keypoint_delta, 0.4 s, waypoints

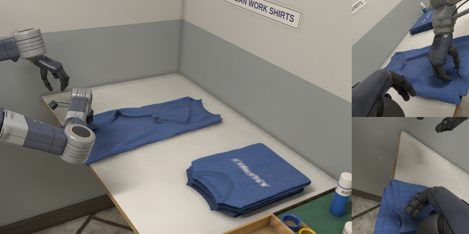R -324 873 1447, 0 100 1, -20 -1 98, 37, tips 15 21 124, 24 73 125, 6 73 125, -10 40 66, -21 39 60. L -438 745 1576, 21 98 -2, -97 21 12, 38, tips 15 -20 124, 24 -73 126, 6 -73 125, -10 -40 66, -21 -39 60. Base. Camera 1692, 3 47 88, 100 -7 0

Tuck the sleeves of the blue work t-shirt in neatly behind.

R500500502498500509502500491t500505500i500495500m500496500r500500500l501500499 L501500500493501500502501498t500500500i500500500m500500501l500500500 B500500500
